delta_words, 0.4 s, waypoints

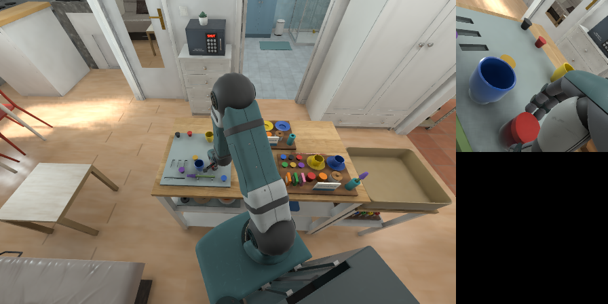R -79 785 516, -1 100 2, -39 -2 92, 46, tips 15 16 125, 21 77 126, 4 77 126. Base. Head -24 53. Camera 1644, 0 80 61, 100 0 0

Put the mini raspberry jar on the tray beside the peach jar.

R right 0 close 13t500506500i500493500m500493500
